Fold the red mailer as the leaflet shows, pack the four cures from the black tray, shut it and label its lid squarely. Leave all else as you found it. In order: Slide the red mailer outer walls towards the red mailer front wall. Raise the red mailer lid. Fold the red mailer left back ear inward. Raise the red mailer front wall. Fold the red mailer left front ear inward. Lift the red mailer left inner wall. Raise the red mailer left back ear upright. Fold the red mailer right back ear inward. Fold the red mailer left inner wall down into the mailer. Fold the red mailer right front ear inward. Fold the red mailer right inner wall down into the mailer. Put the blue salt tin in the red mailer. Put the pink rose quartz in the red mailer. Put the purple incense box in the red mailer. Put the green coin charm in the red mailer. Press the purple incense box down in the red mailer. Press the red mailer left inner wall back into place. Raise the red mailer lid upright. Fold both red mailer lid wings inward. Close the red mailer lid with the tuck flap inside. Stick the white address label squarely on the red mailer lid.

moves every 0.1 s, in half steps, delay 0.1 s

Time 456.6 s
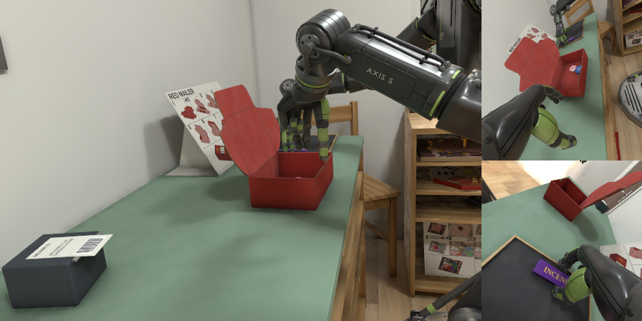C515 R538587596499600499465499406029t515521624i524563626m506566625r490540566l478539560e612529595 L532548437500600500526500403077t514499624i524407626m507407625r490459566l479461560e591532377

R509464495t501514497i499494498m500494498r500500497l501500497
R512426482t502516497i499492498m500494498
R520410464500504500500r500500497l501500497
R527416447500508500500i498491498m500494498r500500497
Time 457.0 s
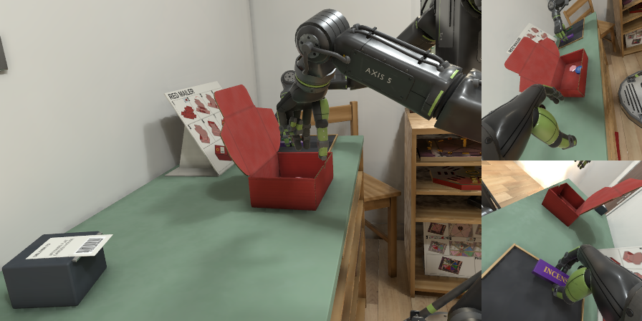C515 R540575592500600500464500407026t515524624i525563626m506565625r490540563l479539557e618528599 L531548438500600500526500403077t514499624i524407626m507407625r490459566l479461560e591532377

R531424436500512500500r500500497l500500498
R532430432497512499500i498491497r500500497l500500498
R529436426497512499500
R525440422498512501500r500501497l500501498
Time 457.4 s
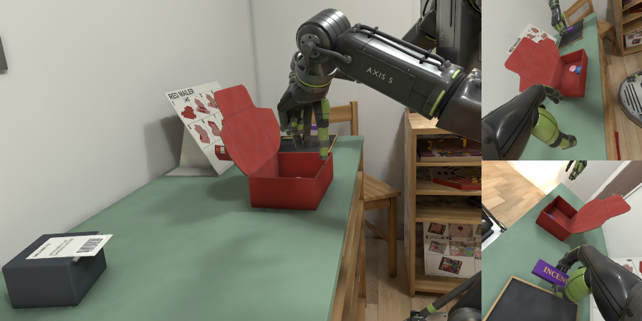C515 R546560578500600500456500410025t515524624i524563626m507564625r490540560l479539554e626529602 L532548437500600500526500403077t514499624i524407626m507407625r490459566l479461560e591532377

R521448415500512500500
R515458411499512498500
R506468405497510499500r499501499l500501499
R501476403498510501500
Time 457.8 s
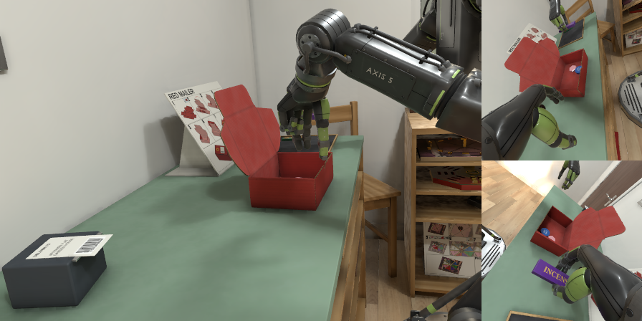C515 R549551559500600500448500414025t515524624i524563626m507564625r490541557l479541552e625530601 L532548437500600500526500403077t514499624i524407626m507407625r490459566l479461560e591532377

R494484402500512500500
R491492400500512500500r500501499l500501499
R488496402498512501500
R486498403499512503500
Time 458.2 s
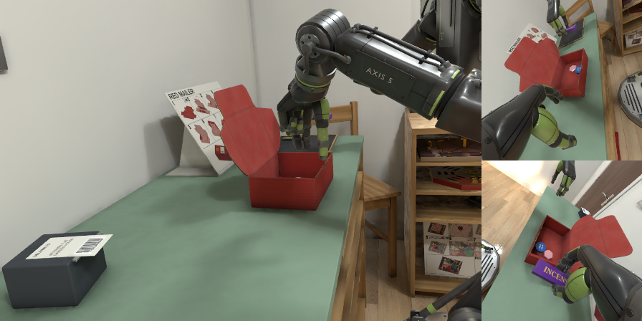C515 R547549538500600500441500419025t515524624i524563626m507564625r490542556l478542551e616534593 L531548437500600500526500403077t514499624i524407626m507407625r490459566l479461560e591532377

R481502402501512502500
R476506406500512500500
R471512408498512501500
R463516411499512503500
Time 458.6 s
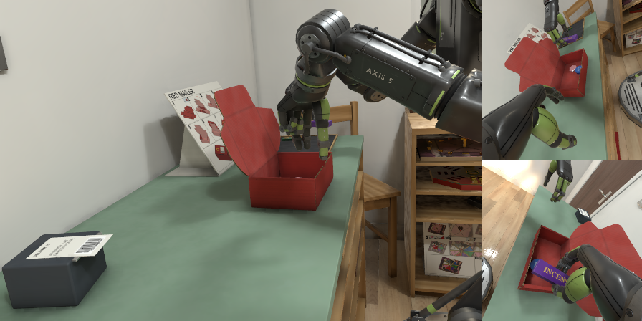C515 R542551517501600500434500425025t515524624i524563626m507564625r490542556l478542551e605538580 L531548437500600500526500403077t514499624i524407626m507407625r490459566l479461560e591532377

R457522418501512502500
R451528423501510502500
R445536429499508503500
R445544436499506503500
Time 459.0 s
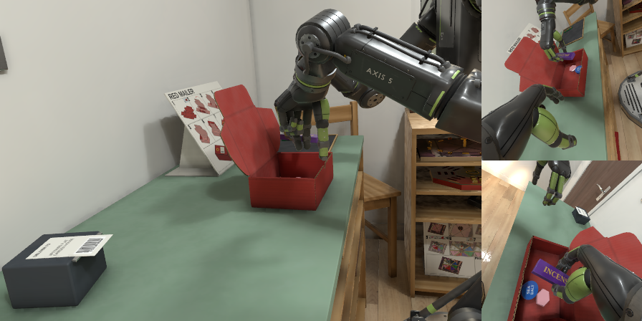C515 R531557499500600500429501430025t515524624i524563626m507564625r490542556l478542551e596539565 L531548437500600500526500403077t514499624i524407626m507407625r490459566l479461560e591532377

R452556448
R463562459
R479542480
hold
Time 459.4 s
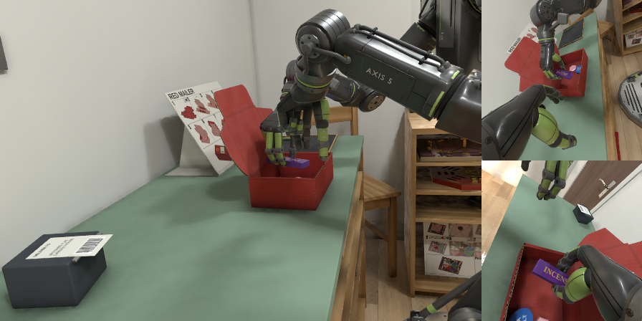C515 R522569490500600500428501431025t515524624i524563626m507564625r490542556l478542551e593540556 L531548437500600500526500403077t514499624i524407626m507407625r490459566l479461560e591532377

R501500504
hold
hold
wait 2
R503498503
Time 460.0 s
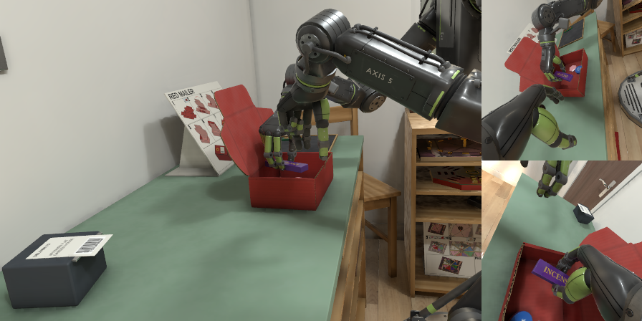C515 R522569490500600500428500431025t515524624i524563626m507564625r490542556l478542551e593540556 L531548437500600500526500403077t514499624i524407626m507407625r490459566l479461560e591532377

hold
hold
hold
R501522502
R501548502
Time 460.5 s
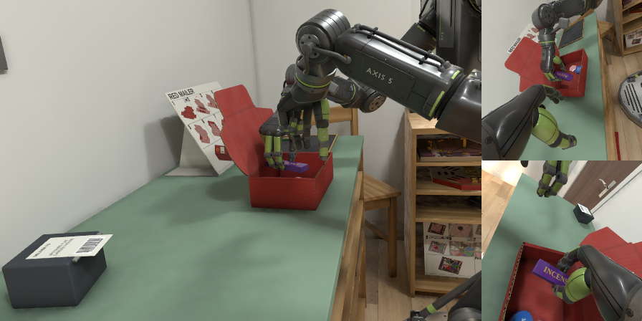C515 R522569490500600500428500431025t515524624i524563626m507564625r490542556l478542551e594541556 L532548437500600500526500403077t514499624i524407626m507407625r490459566l479461560e591532377

R503560501
R503558501i499492498m499494498r500501499
R503558501
R503552501
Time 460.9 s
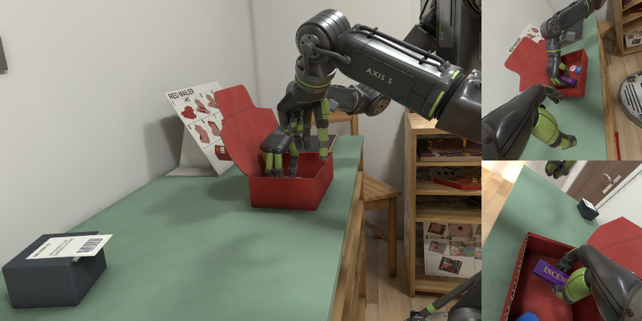C515 R522583490500600500428500431025t515524624i524563626m506564625r490543556l478542551e597544554 L532548437500600500526500403077t514499624i524407626m507407625r490459566l479461560e591532377

R503532501
hold
hold
hold
